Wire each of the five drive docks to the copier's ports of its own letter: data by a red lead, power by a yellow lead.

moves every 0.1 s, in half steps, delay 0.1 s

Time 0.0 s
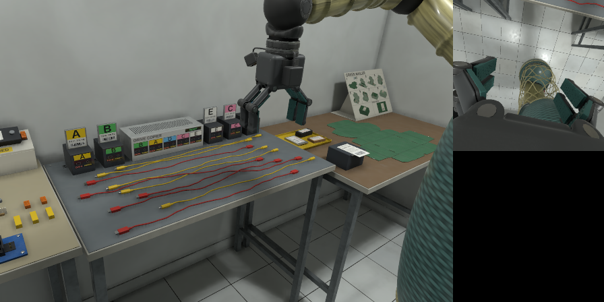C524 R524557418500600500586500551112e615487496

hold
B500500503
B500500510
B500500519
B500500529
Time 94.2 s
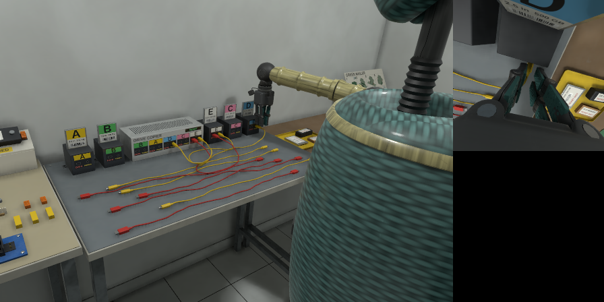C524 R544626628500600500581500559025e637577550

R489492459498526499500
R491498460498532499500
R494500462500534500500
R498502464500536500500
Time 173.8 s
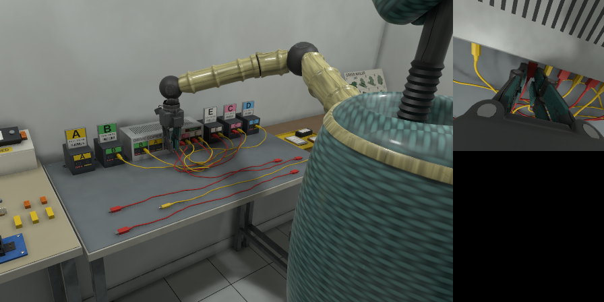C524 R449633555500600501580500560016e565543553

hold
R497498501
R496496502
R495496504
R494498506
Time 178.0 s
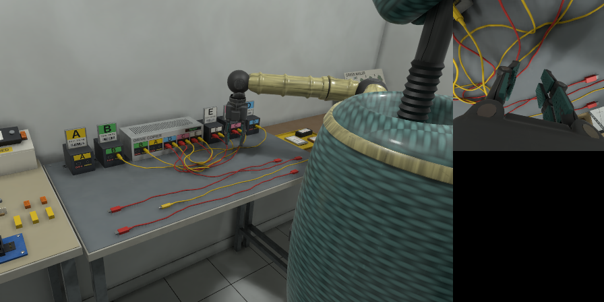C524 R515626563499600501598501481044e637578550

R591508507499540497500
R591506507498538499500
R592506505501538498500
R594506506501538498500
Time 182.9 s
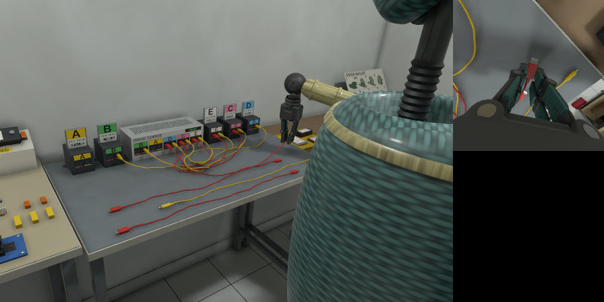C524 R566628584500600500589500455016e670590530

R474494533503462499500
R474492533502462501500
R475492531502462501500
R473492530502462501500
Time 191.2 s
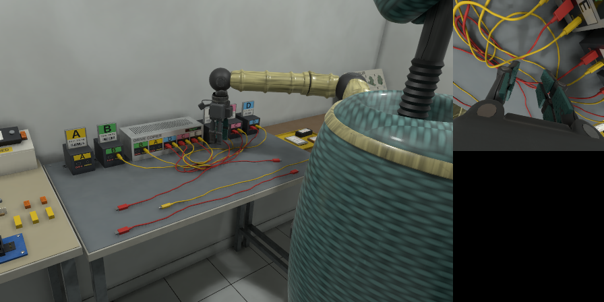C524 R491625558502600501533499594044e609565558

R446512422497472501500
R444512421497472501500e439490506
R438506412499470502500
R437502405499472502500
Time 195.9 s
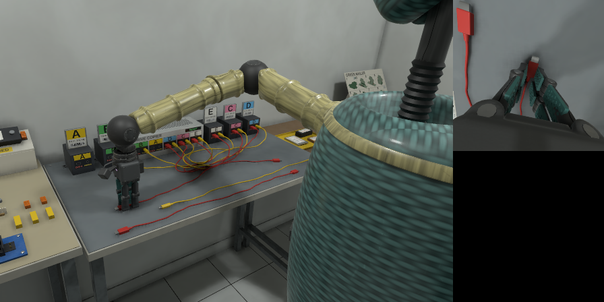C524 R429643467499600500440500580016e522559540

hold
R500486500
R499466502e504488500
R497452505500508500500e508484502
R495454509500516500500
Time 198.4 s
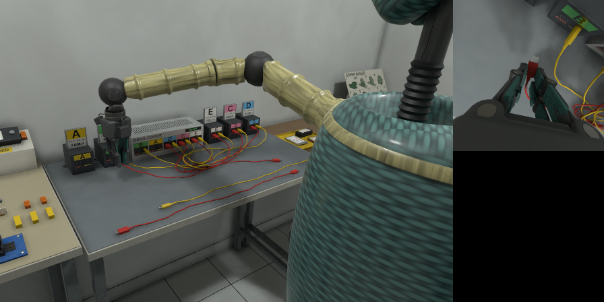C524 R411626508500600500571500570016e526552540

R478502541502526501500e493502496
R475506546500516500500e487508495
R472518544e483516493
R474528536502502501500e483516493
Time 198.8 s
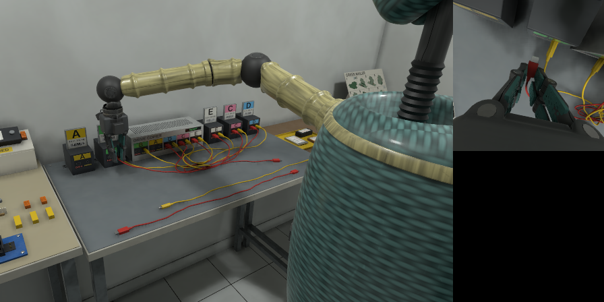C524 R406628517500600500580500560016e523553539

R483532520e489518496
R492526509
R499514502
hold
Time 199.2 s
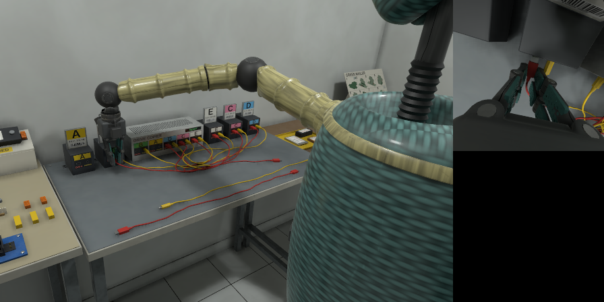C524 R403634521500600501580500560016e521556538

R501500498
hold
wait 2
R498498499
R495498501
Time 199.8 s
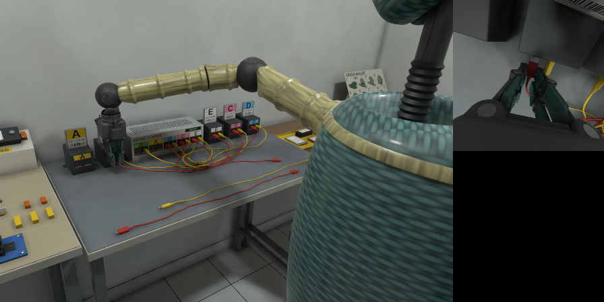C524 R403634521500600501580500560016e521556538

R494498503
R494498506
R493498508
R493500508
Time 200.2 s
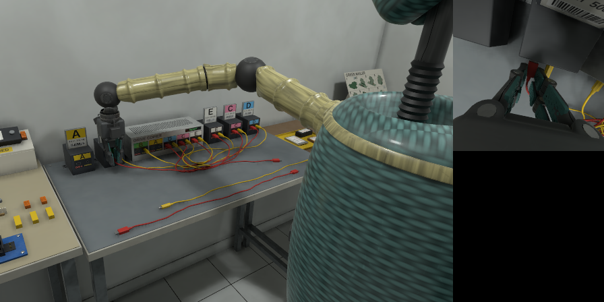C524 R402633521500600500580500560016e519556538

R494500510500500500500
R493500512
R492500514
R491502516
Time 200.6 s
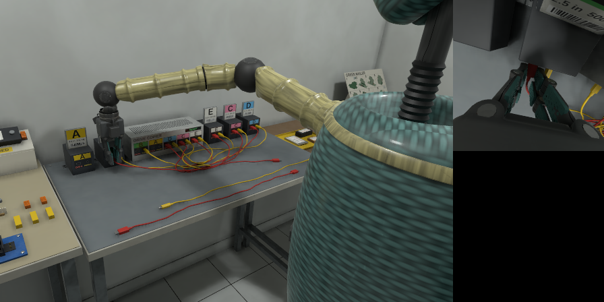C524 R401633522501600499580500560016e519557537

R487502518
R487502518
R499502502500500500500
R499502502502500501500
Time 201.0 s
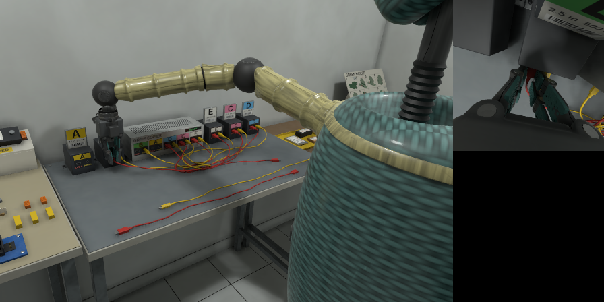C524 R401633523501600499580500560016e518557537

hold
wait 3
R500500500
hold
hold
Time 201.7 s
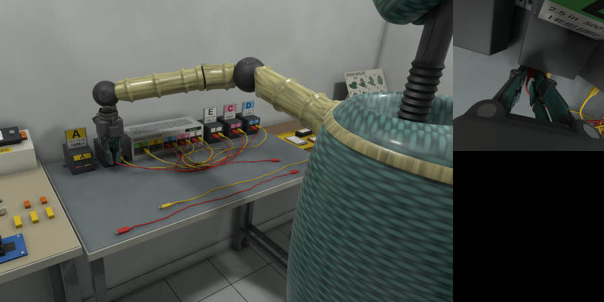C524 R401633523501600500580500560016e518556537

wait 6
R500500500500500500510
R500500500500500500506
hold
hold
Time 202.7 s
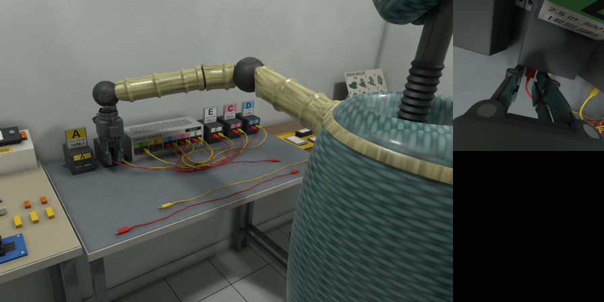C524 R401633523501600499580500560022e518556537

R501494498
R501478498502500501500
R505464499
R521460500
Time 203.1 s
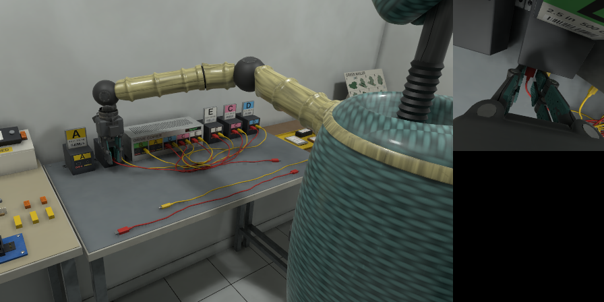C524 R401631523500600500580500560022e519554537

R541466505500502500522e542486523
R569480517500504500500e568492538
R591490523500508500500e589492545
R601496525500520500500e597492545
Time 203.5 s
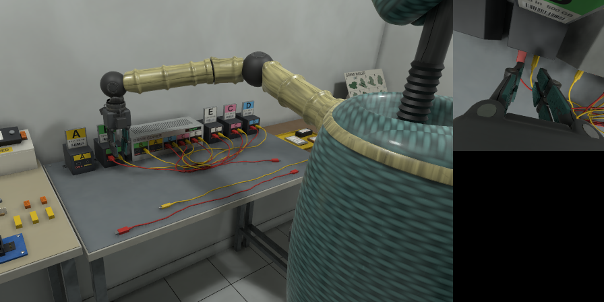C524 R412625526500600501581500558044e533551544

R604498524500530500500e599496542
R604496524498534499500e599500537
R604500524498536499500e597502532
R605500527499536497500e599506528
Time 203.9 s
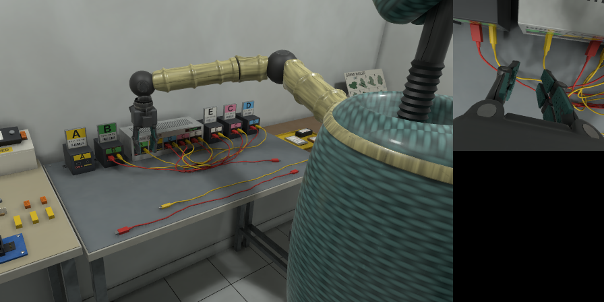C524 R434624531499600501592501539044e555550553

R606502525499536497500e601510525
R604504524500536500500e602514520
R604506524500534500500e606516516
R606506525499534497500e609522513
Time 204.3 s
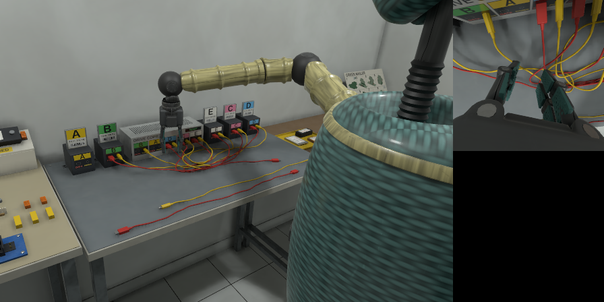C524 R457625537499600501599501514044e578553557

R606506525499536497500e604528508
R604506524499536497500
R604506524499534497500
R604506524501534498500
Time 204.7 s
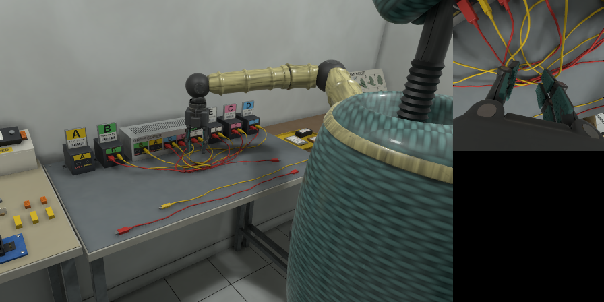C524 R480626542500600501599500488044e602560558

R603506526500536500500
R606508525498536499500
R603506526499534497500
R603506526501534498500
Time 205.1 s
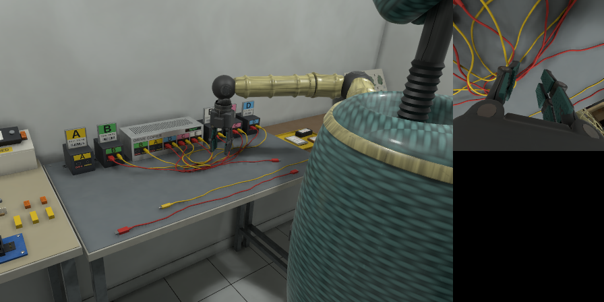C524 R503628548500600500593501462044e626569554

R604506524501536498500
R606506525501536498500
R603504526499534497500
R601506525499534497500
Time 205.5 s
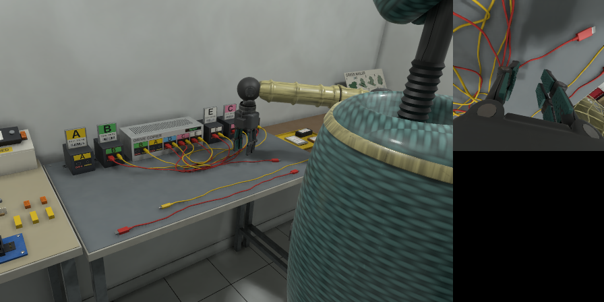C524 R525629554500600501580501439044e647583545

R600506524501534498500e586546448
R592504521501530498500e573540450
R576504517499524497500
R553502513501514498500
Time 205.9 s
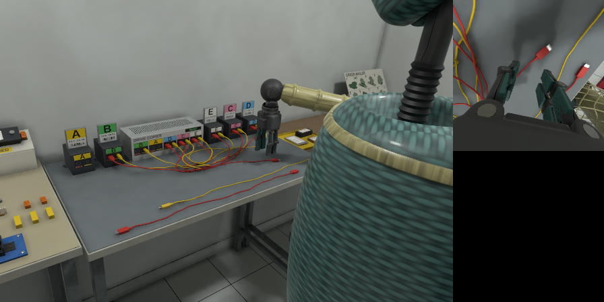C524 R546630558500600501563500423044e664592535

R534502509
hold
R503498499
hold
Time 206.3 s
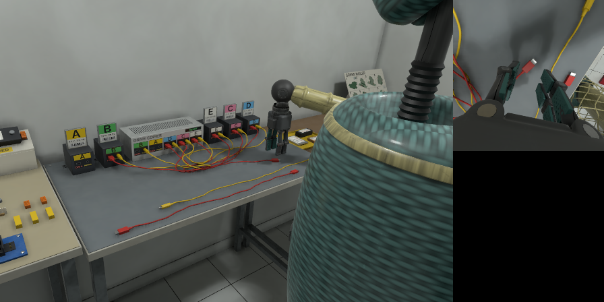C524 R552631560501600501560501420044e667594532

hold
hold
R497504501500514500482
R495510501500530500500
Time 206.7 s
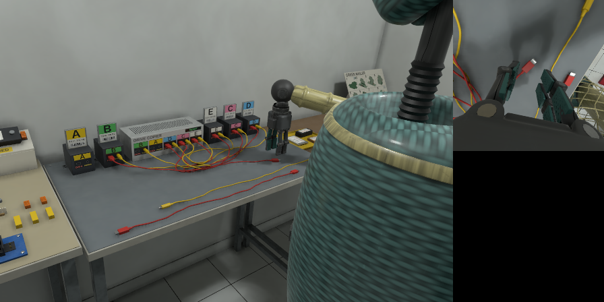C524 R552631560501600501559500420044e667594532

R494512503500534500500
R494512503500534500500
R495510501500534500500
R495510501499534502500
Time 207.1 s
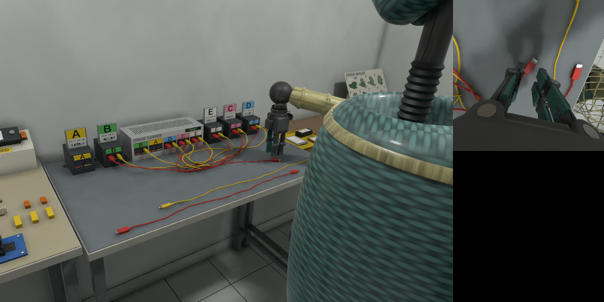C524 R551634561501600501537500407026e666593533

R493512500499530502500
R493516500500522500500
R496526500500512500500
R497532501
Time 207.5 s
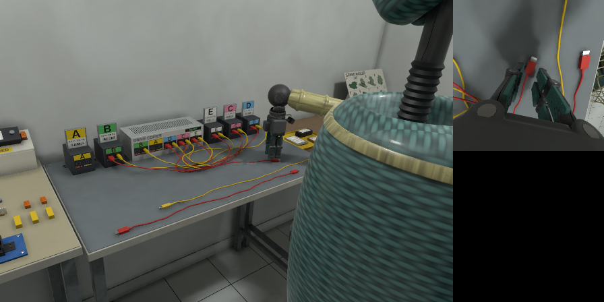C524 R550637562501600500518500402026e665593533

R500528500
R498520499
R499510497
hold
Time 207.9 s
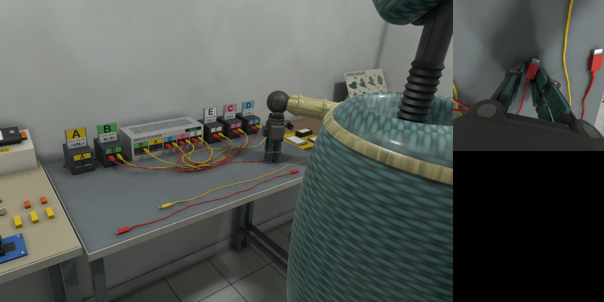C524 R549643562500600500517500401026e666593533

R501504498501500498474
hold
hold
hold
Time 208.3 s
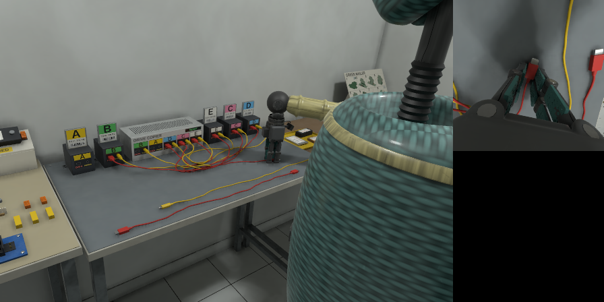C524 R549643562501600500517500401016e666593533

hold
hold
R498484499
R497466498500498500500
R489448496500492500500
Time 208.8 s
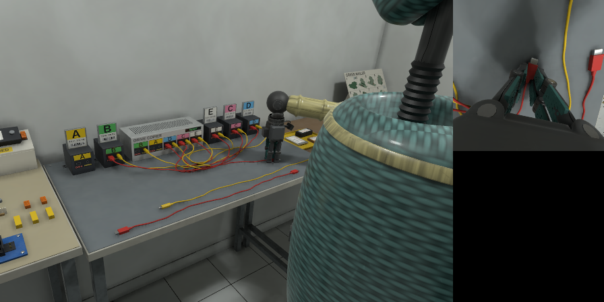C524 R549640562501600500517500402016e665593533

R475444492500484500500
R451454485500474500500
R435468480500466500500
R425482477500462500500
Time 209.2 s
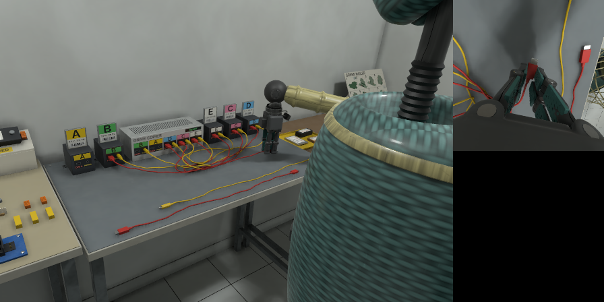C524 R542631560500600500532500405016e657588540

R424492476500464500500
R423496478500464500500
R424496479500464500500
R426496480499464502500
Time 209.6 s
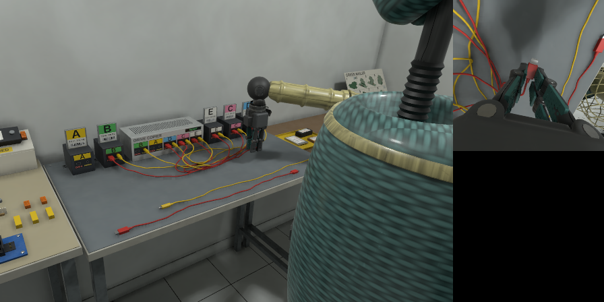C524 R526629555501600500557500418016e642579548

R426496480499462502500
R426498480499462502500
R425498482500464500500
R425496482500464500500
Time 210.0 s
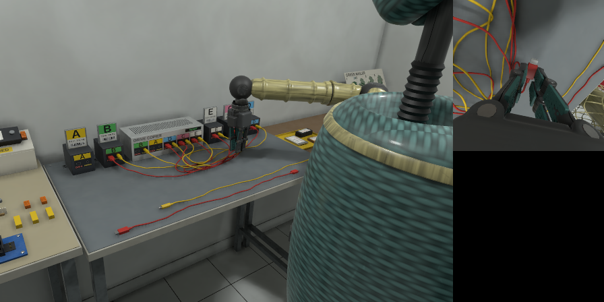C524 R509628551501600500578499437016e627570554

R424494479501464503500
R425496477501464503500
R425496477500464500500
R424496479500464500500
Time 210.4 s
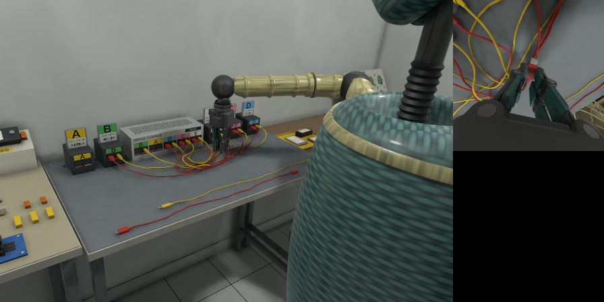C524 R493628547501600501592499461016e609562557

R424496479499462502500
R424494479501462503500
R424494479501464503500
R425496477500464500500
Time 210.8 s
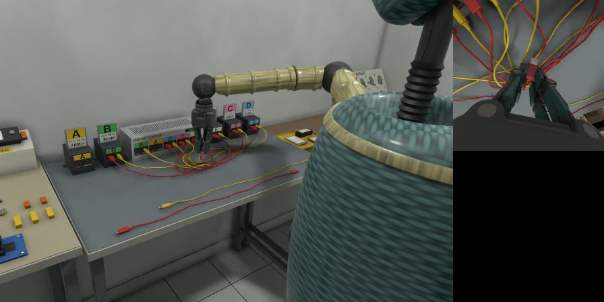C524 R476627542500600501599500488016e592556558

R426496480500464500500e423484497
R424496479499464502500e424490495
R424496479499464502500e428488492
R424496479501464503500e425486489
